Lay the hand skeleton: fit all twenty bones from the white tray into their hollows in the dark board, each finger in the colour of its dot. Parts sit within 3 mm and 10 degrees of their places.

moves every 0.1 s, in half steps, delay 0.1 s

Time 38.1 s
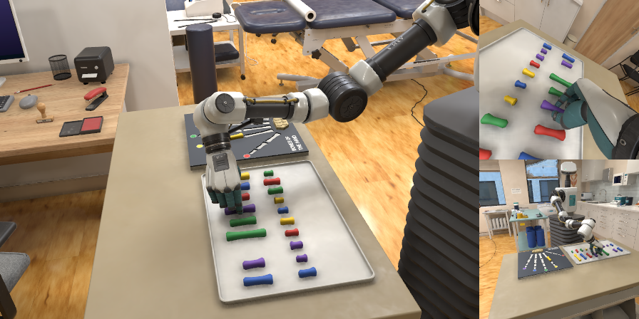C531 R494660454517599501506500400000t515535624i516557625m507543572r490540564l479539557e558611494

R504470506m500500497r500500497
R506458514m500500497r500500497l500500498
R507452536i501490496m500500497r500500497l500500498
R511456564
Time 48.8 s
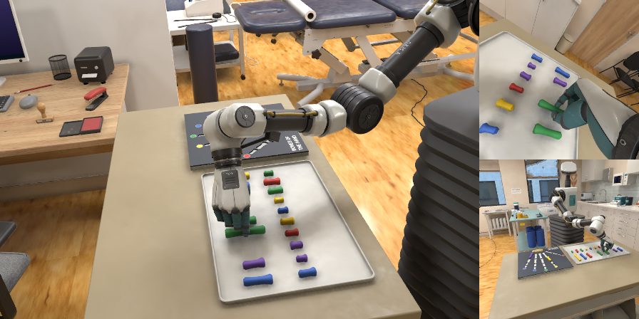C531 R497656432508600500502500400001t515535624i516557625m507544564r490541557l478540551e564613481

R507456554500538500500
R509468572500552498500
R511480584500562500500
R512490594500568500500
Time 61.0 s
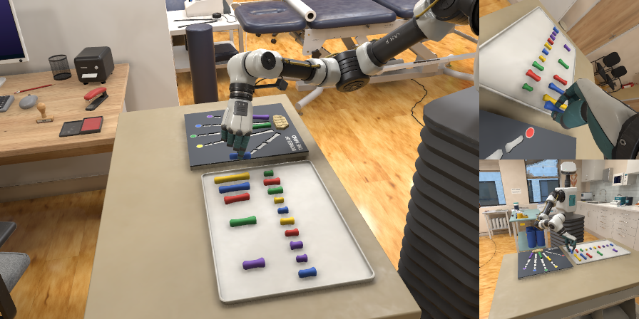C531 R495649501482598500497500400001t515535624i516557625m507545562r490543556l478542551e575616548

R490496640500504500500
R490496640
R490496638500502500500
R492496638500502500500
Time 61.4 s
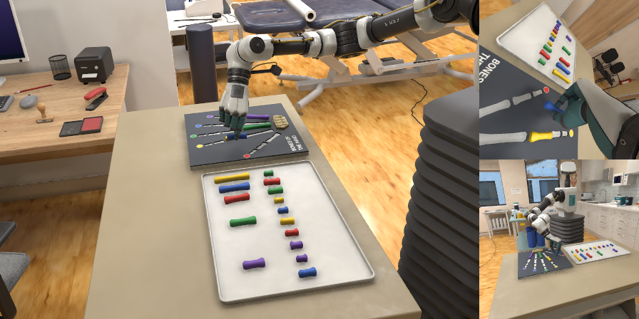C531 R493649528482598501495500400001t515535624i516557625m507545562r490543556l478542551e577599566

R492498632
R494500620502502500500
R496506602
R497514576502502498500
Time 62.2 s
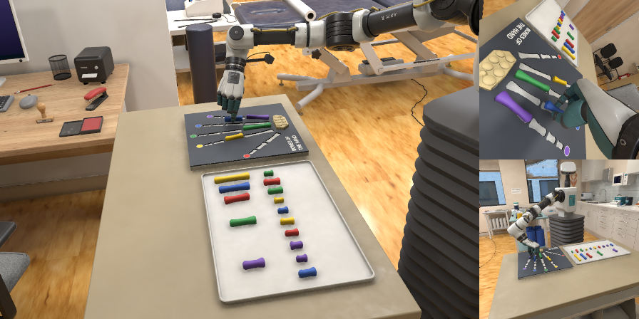C531 R490654561483599500493499400001t515535624i516557625m507545562r490543556l478542551e572593565

hold
hold
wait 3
R506494496
hold
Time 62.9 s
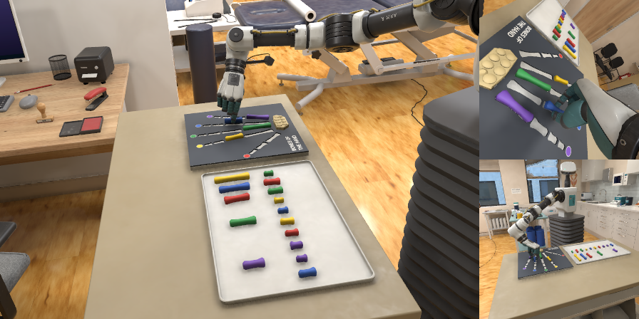C531 R490655561483599501493500400001t515535624i516557625m507545562r490543556l478542551e572594564

hold
R504494498
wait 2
R504498498t502511496
R504502498
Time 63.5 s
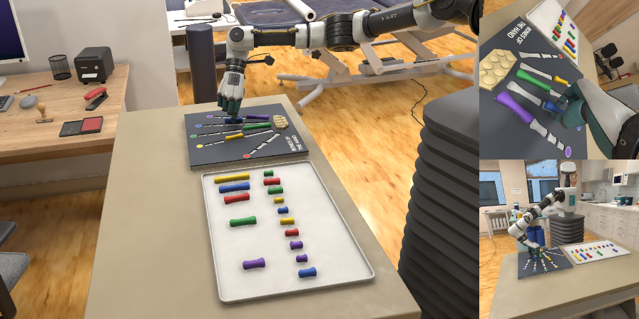C531 R490655561483599501493500400001t515535624i516557625m507545562r490543556l478542551e572594565

R504506498
R504504498
hold
hold
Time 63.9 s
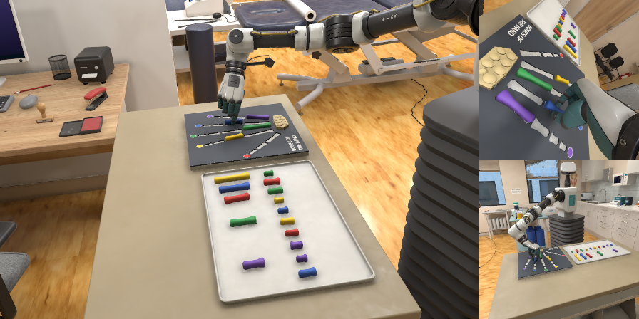C531 R490656561483599501493500400001t516535624i516557625m507545562r490543556l478542551e572594564

R506496498
hold
hold
Rt501506498i501494498
Rt500501500i500499500
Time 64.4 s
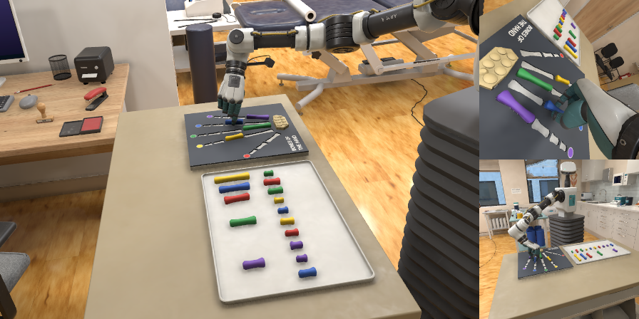C531 R490656561483599501493500400001t516535624i516557625m507545562r490543556l478542551e572594564

Rt500498500i500502500
Rt500496500i499504500
Rt500494500i499508500m500500502r500499502l500499501
Ri499508500m500497504r501497503l501498505
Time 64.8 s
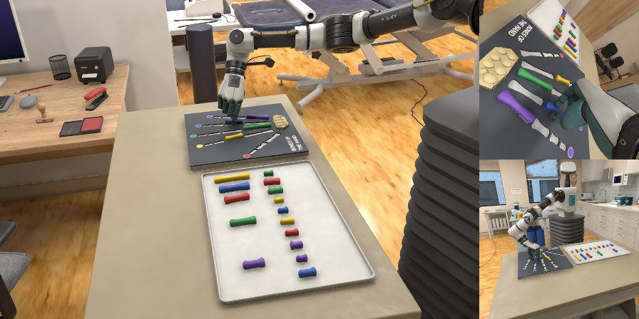C531 R490656561483599501493500400006t515531624i516560625m507545563r490543556l478542551e572594564

Rt500498500i499507499m500499504r500498506l500499503
Rm499499507r500499504l501498503
R504490498i500499500l501498503
R504478498m500501504r500500502
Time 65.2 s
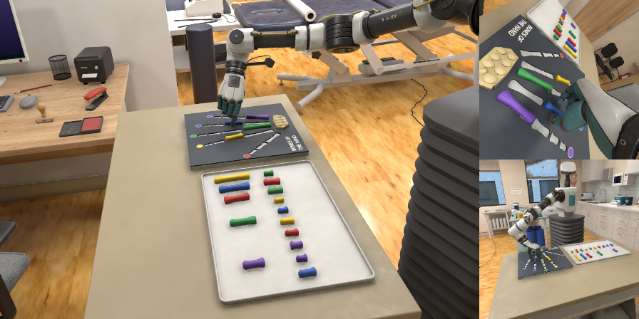C531 R490656561483599501493500400012t515528624i515568625m506543569r490540562l478539555e572594564

R504468490m500500502r500500502
R506464472500498500500m500500502r500500502l500500502
R507470444500496500500m500500502r500500502
R507478418500494498500m500500502r500500502
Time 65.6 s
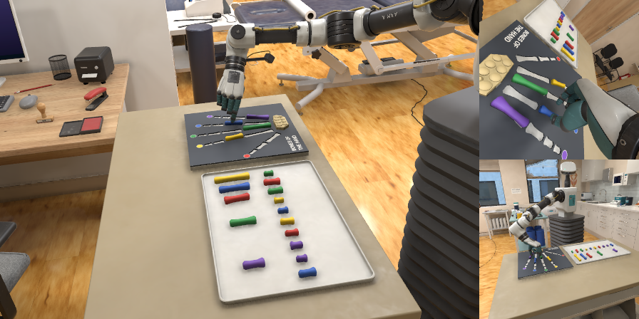C531 R490652558483599501494500400011t515528624i515566625m506543572r490540564l479538558e574592567

R506488392500492498500r500500502l500501501
R506492374500492496500
R506496364500490496500
R506496360500490496500
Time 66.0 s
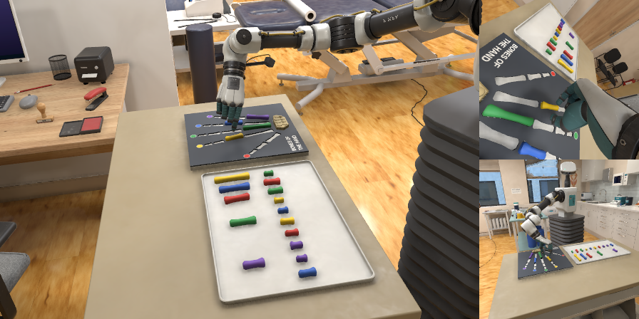C531 R491650538485599501499500400011t515528624i515566625m506543574r490540566l478539560e575595566

R504498360498490498500
R506496360500490498500
R506496362500490498500
R506496360500490496500
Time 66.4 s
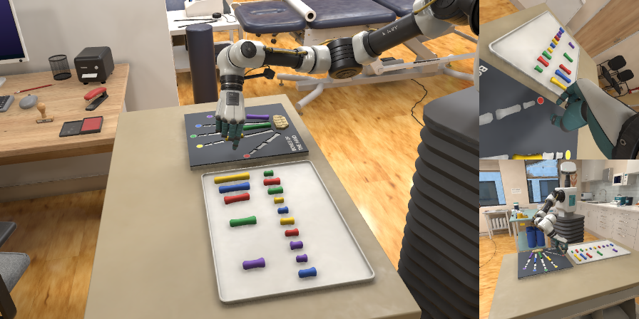C531 R492650511487599499506500400011t515528624i515566625m506543574r490540566l478539560e571608553

R506496360500490496500
R506496362500490496500
R506498368500490498500
R506502380500492498500
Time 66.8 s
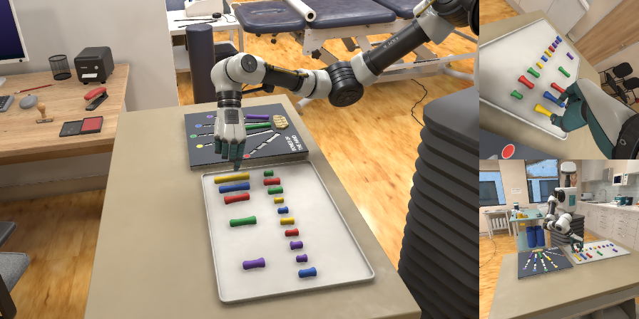C531 R492650484490599499512500401011t515528624i515566625m506543574r490540566l478539560e566618530

R504510402502494498500
R505518426502494498500
R503524454500496500500
R504526478
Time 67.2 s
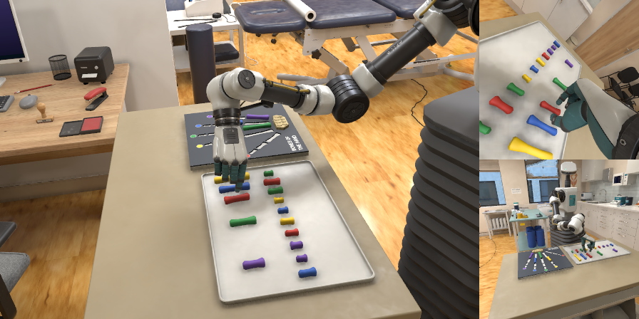C531 R493653467492600499517500401011t515528624i515566625m506543574r490540566l478539560e564620510

R502524496
R504520500
R502512500
hold
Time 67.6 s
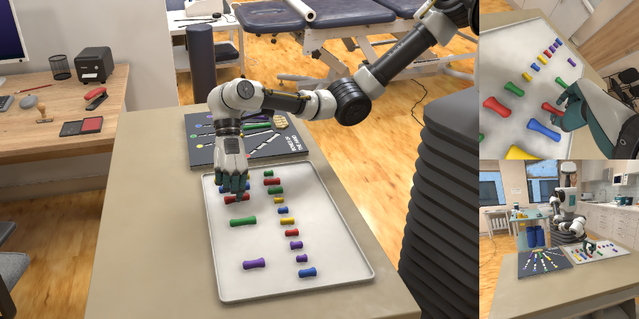C531 R493658465492600498517500401011t515528624i515566625m506543574r490540566l478539560e565621507

hold
hold
R504496500
hold
R502500500t500504500i500496500
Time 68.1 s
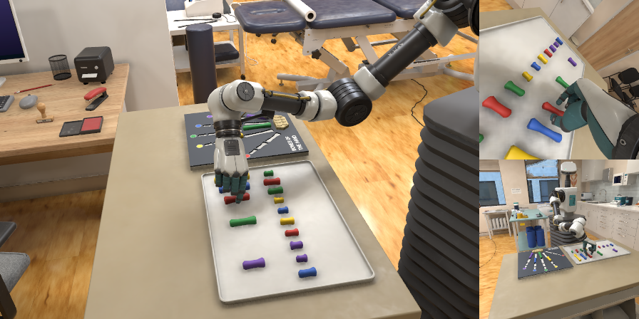C531 R493658465491600498517500401011t515528624i515566625m506543574r490540566l478539560e565621507

R502502498
R502502498i500496500
R502500498t499503500i500496500
Rt499503500i500496500
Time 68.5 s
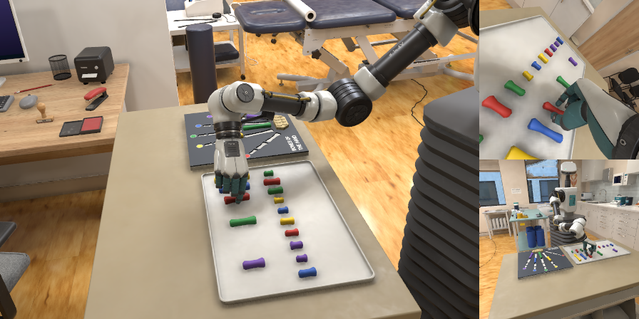C531 R493659465491600498517500401005t516532624i515562625m506543574r490540566l478539560e566621507

Rt500503500i501495500
Rt500504500i500495500
Rt500501499i500498499
Rt501506498i501494498m500500499r500500498l501500499
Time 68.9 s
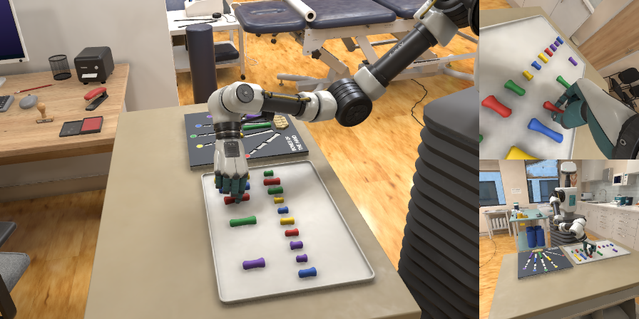C531 R493659465491600498517500401001t515534625i516558626m506543574r490540566l478539560e566621507

Rt501510497i502491496m500500497r500500497l501500497
Rt501511497i502490497r500500497
R502496500t501511497m500500497r500500497l501500497
Ri501490497m500500497r500500497
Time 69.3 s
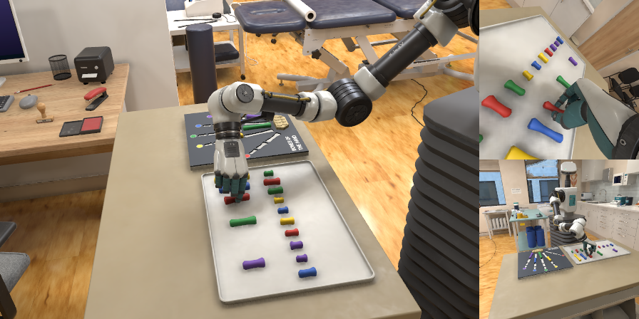C531 R492659465491600498517500401000t515535624i516557625m506543571r490540563l479539557e566621507

R502498500m500500497r500500497l501500498
R502498500m500500497r500500497l500500498
hold
Rm500500497r500501497l500500498
R502496500
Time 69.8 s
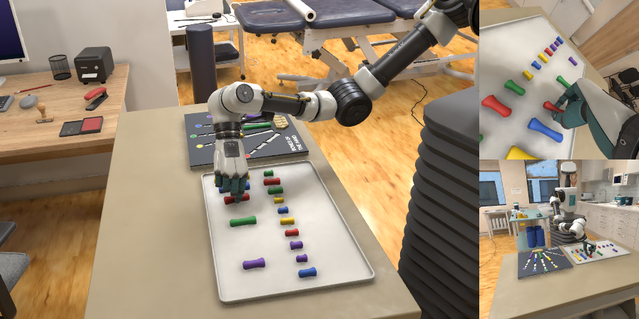C531 R492659465491600498517500401000t515535624i516557626m506544567r490540559l479539554e565621507

R502488500m500500497l500501498
R502478502500502500500
R506462508500510500500i502490496m500501498r500501499l500501499
R510454520500520500500
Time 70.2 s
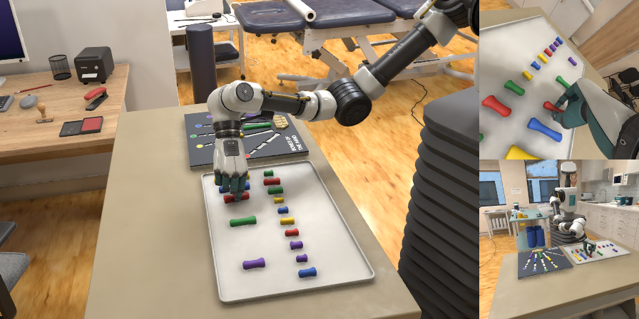C531 R492657465491600498516500401000t515535624i516557625m507544564r490541557l478540552e565621508

R517454536500536500500
R521464550500548500500r499501499l500501499
R527478562500560500500
R529488567500568500500
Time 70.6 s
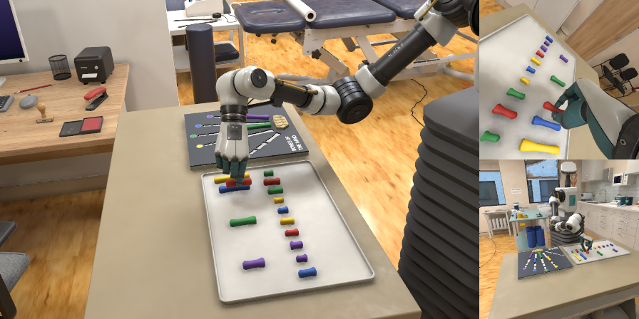C531 R494650471491600500496500400001t515535624i516557625m507545563r490542556l478541551e569624517

R529494567500570500500
R529494567500570500500
R529496567500570500500
R529496569500572500500
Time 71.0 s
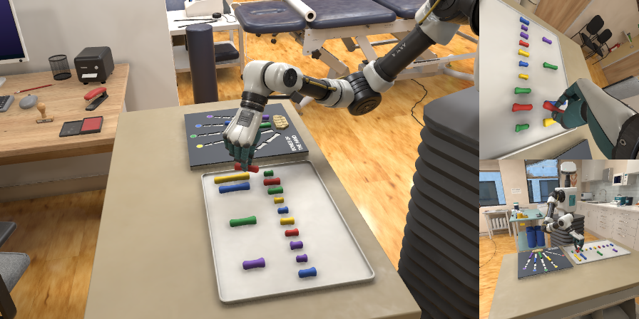C531 R500649485492600504452500412001t515535624i516557625m507545563r490542556l478542551e581627536

R527496570500572500500
R527496570500572500500
R527498570500570500500
R527498570500572500500
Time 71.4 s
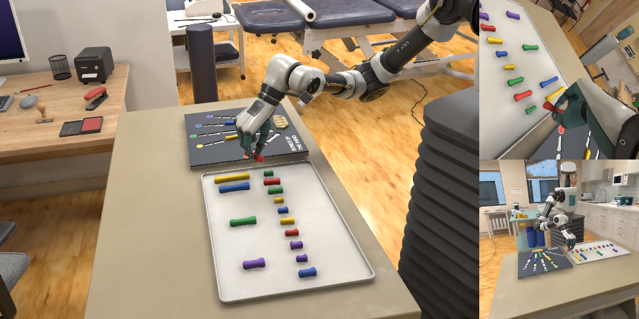C531 R505649499495600507417500444001t515535624i516557625m507545563r490542556l478542551e591625551

R527498570500572500500
R527498570500572500500
R527498572502572500500
R527498572502572500500
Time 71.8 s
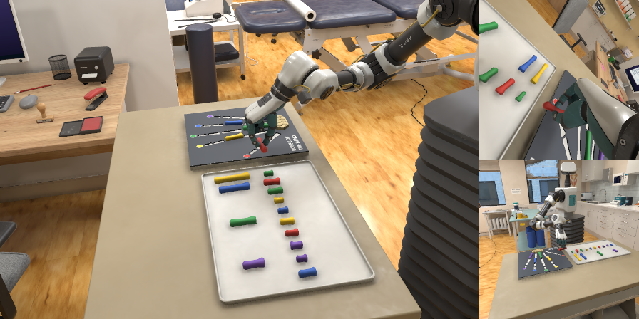C531 R510649512499600508401499488001t515535624i516557625m507545563r490542556l478542551e597621560

R527498570500572500500
R527498570500572498500
R525502566500568498500t502511497r500501500
R523506562502562498500
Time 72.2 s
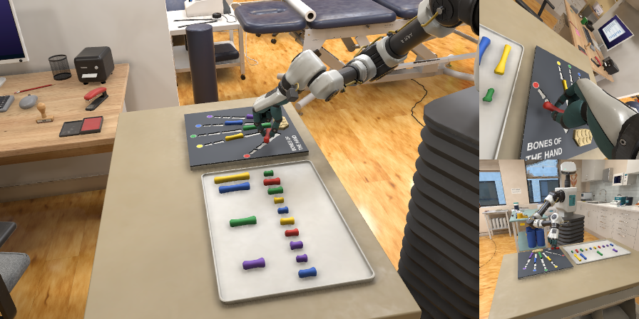C531 R515649526502600507406499534001t515535624i516557625m507545563r490542556l478542551e598616566

R519514550502550498500
R515516536502536498500
R508520518500520500500
R504520506
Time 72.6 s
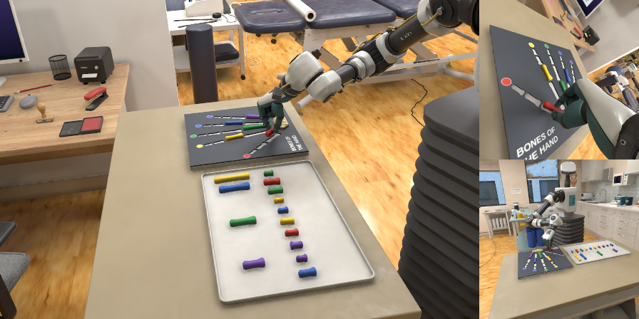C531 R519652536505600506423500564001t515535624i516557625m507545563r490543556l478542551e598614568

R502514500502502500500
hold
hold
hold
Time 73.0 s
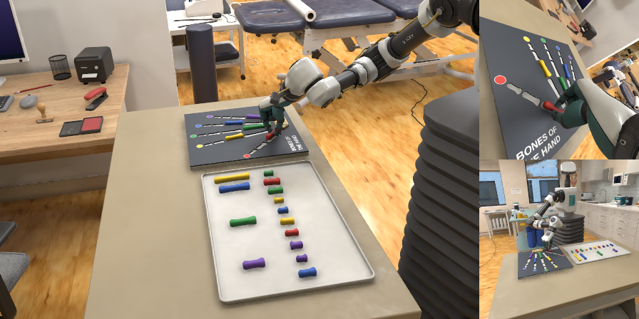C531 R519655537505600507426499567001t515535624i516557625m507545563r490543556l478542551e600618565

hold
hold
R500496496
R498496496
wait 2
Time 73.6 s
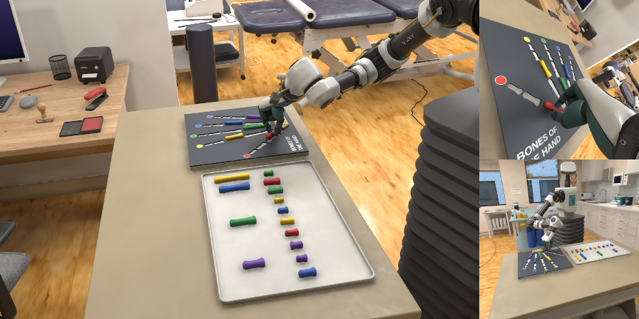C531 R519655537505600507426499567001t515535624i516557625m507545563r490543556l478542551e600618565

hold
R502502498
R502506498
R502508498
R500506498
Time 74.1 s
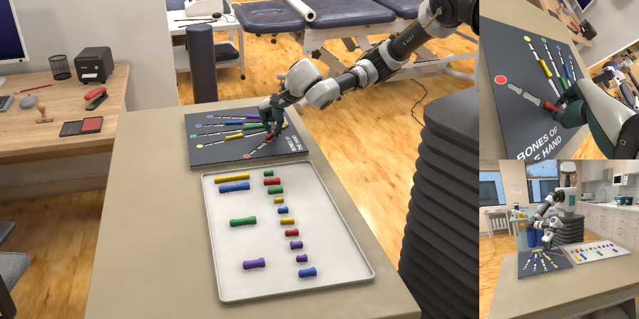C531 R519656537505600507426499567001t515535624i516557625m507545563r490543556l478542551e600619564

hold
hold
hold
Rt501506498i500495498
Rt499500500i500499500
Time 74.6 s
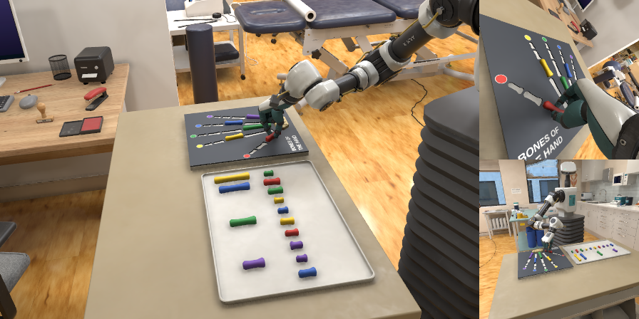C531 R519656537505600507426499567001t515535624i516557625m507545563r490543556l478542551e601620563

Rt500498500i500502500
Rt500496500i500504500
Rt500494500i499507500m500500502r500499502l500499501
Rt500494500m500499505r500497503l501498505
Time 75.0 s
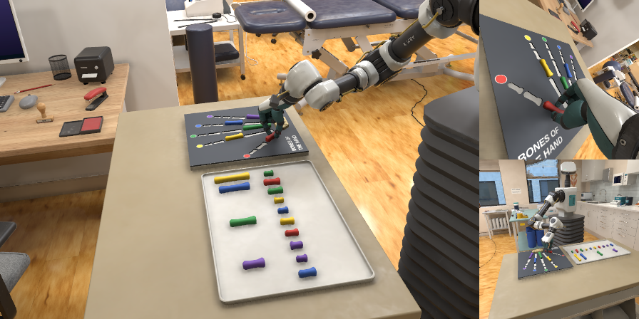C531 R519656537505600507426499567004t515533624i516559625m507545563r490543556l478542551e601620563

Rt500494500m500499504r500498506l500499504
Rm500499506r500499504l501498504
R502492498t500499500m500500505l501499504
R500480498t500501500m500500505r500500502l501500504
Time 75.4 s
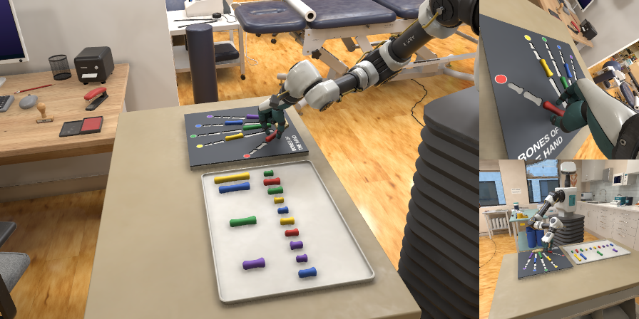C531 R519656537505600507426499567013t515526624i515565625m507543568r490540561l478540555e601620563

R500470488500494500500t500502500r500500502
R497466470500484500500m499500502r500500502
R493472444500472500500r500500502l500500501
R491480420500460500500r500500502
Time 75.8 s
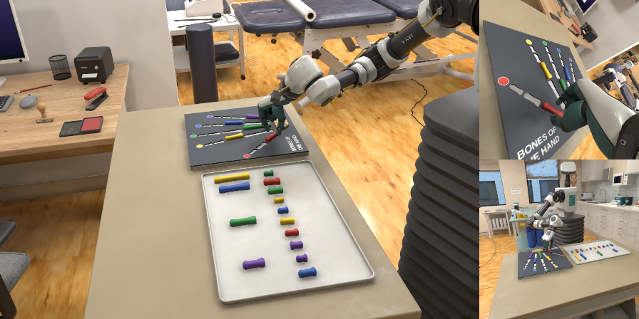C531 R519652535505600507423499564011t515528624i515565625m506543573r490540564l479539559e599618565

R486488396500448500500r500500502
R486494380500436500500
R484496370500430500500
R484498368500428500500
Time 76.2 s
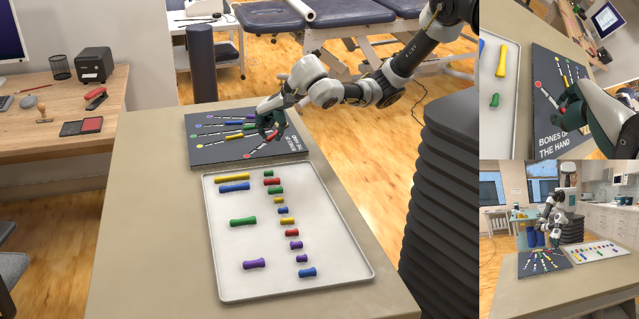C531 R516650518503600508407500536011t515528624i515565625m506543574r490540566l478539560e600632546

R484498370500428500500
R484498370500428500500
R484498368500428500500
R484498368500430502500
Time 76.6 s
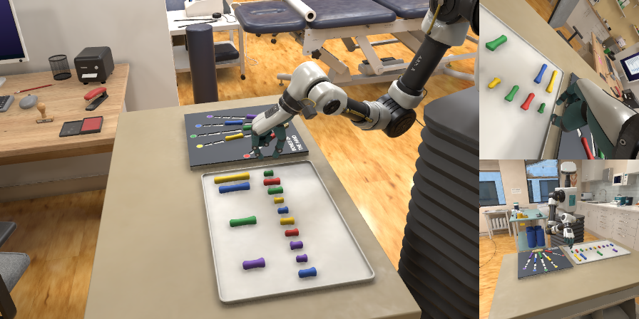C531 R513650493499600509401500489011t515528624i515565625m506543574r490540566l479539560e600641521

R484498368500430502500
R484498370498428500500
R484496370498428500500
R486496370498428500500
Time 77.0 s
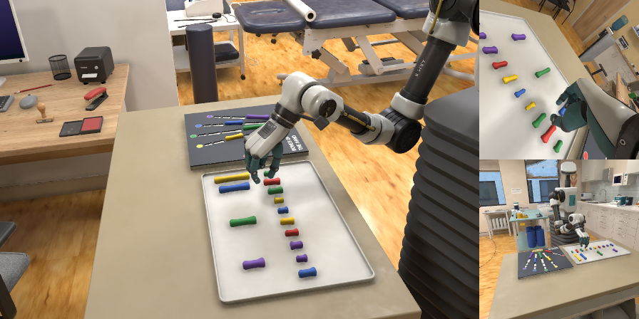C531 R508650464495600507420500440011t515528624i515565625m506543574r490540566l479539560e594639497

R486496370500428500500
R486498372500430500500
R484498372500430500500
R484498372498430500500
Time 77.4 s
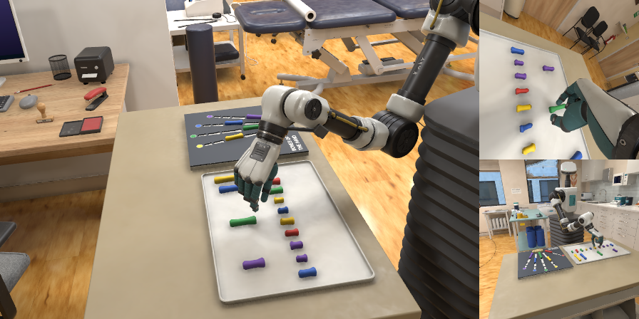C531 R505650442493600505451501413011t515528624i515565625m506543574r490540566l479539560e587633485

R486498378498432500500
R486504388498438500500
R490512412500450500500
R493520438500466500500
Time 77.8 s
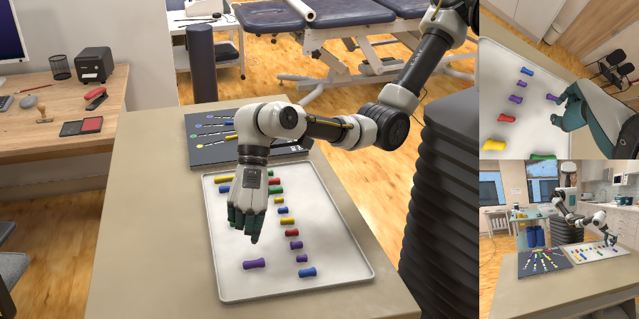C531 R502651418492600501494500400011t515528624i515565625m506543574r490540566l479539560e576619471

R497524464500478502500
R500526486
R502524498
R502522502
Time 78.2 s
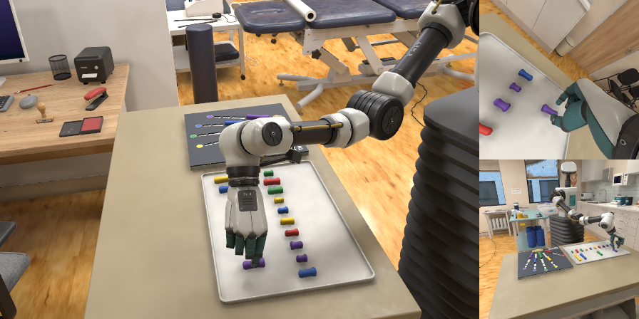C531 R501655409491600500512501401011t515528624i515565625m506543574r490540566l479539560e570610467

R502514500
hold
hold
hold
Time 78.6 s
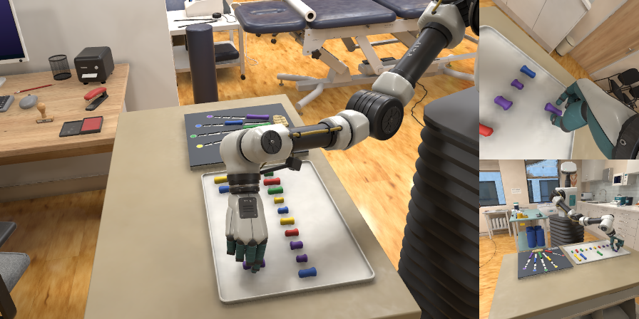C531 R501659409491600499512500401011t515528624i515565625m506543574r490540566l479539560e570610467

hold
hold
R504496502
R506496502
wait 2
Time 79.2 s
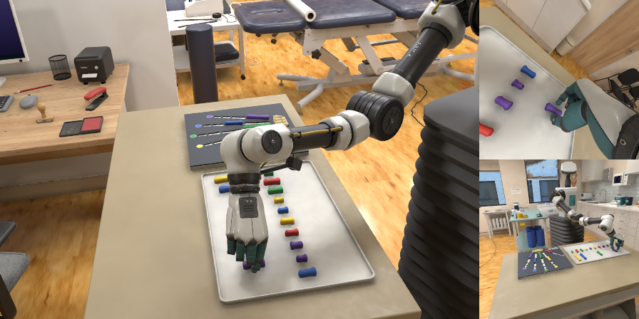C531 R501659409491600499512500401011t515528624i515565625m506543574r490540566l479539560e571611467

hold
R502498500t500504500i500495500
R502502500
R502502500500502498500t500504500i500494500
Rt500504500i501494500
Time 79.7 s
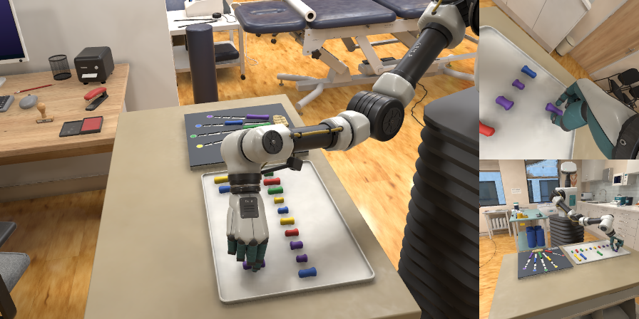C531 R501659410491600499512500401007t515531624i515562626m506543574r490540566l479539560e571611467

Rt500504500i501494500
Rt500504500i501494500
Rt500503499i500496498
Rt501507498i501492497m500500498r500500498l500500498
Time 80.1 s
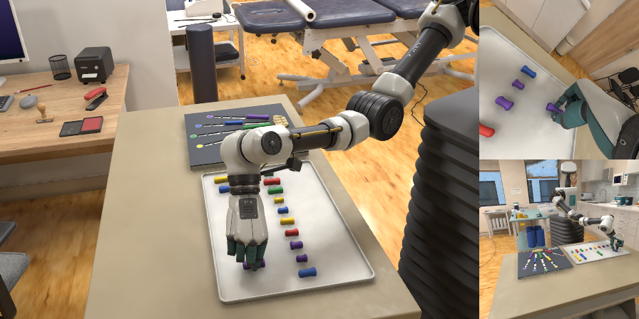C531 R501659409492600499511500401002t515533625i516557627m506543574r490540566l479539560e571611467

Rt501512496i502489495m501500497r500500497l501500497
R502492500r500500497
R502484500t501512496i502488496m500500497r500500497l501501497
R502470506m500500497r500500497
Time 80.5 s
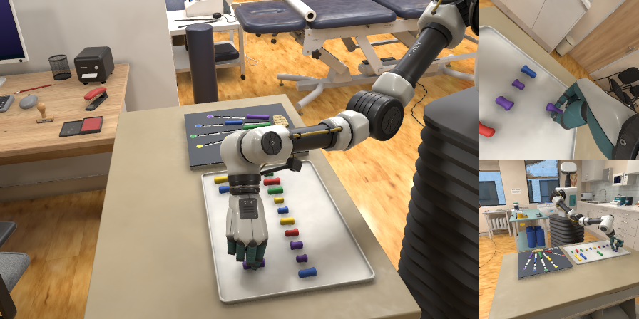C531 R501659410492600499511500401001t515534624i516556625m507543571r490540563l479539557e571611467

R502458516m500500497r500500497l500500498
R501452540500502502500m500500497r500500497l500500498
R499456570500504500500
R498468602500508500500m500500497r500501497l500501498
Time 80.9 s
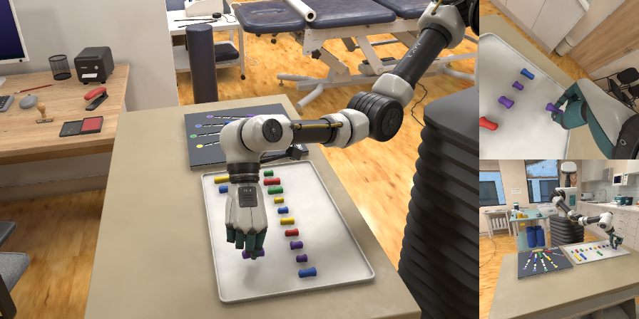C531 R501653413491600499511500401001t515534624i516556626m506544568r490540560l479540554e571612469

R496482624500508500500
R496492636500508500500i502489496m500500497l500501498
R496496638500508498500
R496498638500510498500m500501498r500501499l500501499
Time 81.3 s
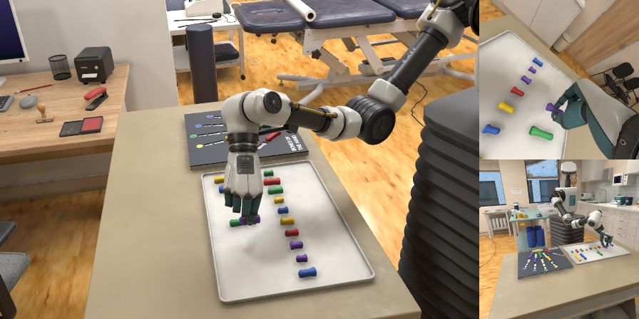C531 R500649435491600499505500400001t515534624i516556626m507544565r490541557l478541552e571622484

R496498640500510498500
R496498640500510498500
R496496640500508500500r499502499
R496496638500510500500
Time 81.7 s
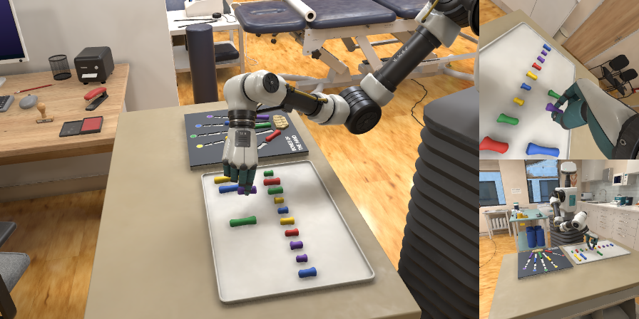C531 R499649462492600500499500400001t515534624i516556626m507545563r490542556l478542551e571626509

R496496636500510500500
R494496638500510498500
R494496638500508498500
R494496638500508500500
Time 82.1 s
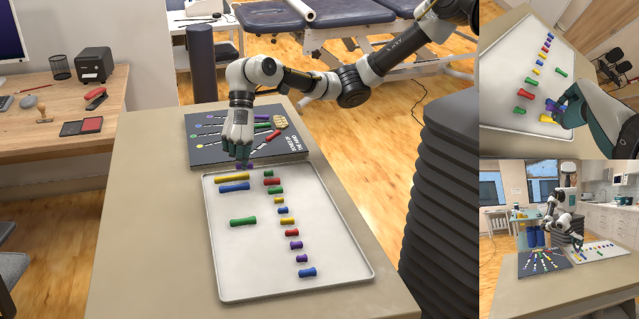C531 R497649489492600500492500400001t515534624i516556626m507545563r490543556l478542551e573620538

R496496640502510500500
R496496640500510500500
R496496640500510500500
R496496640500510500500
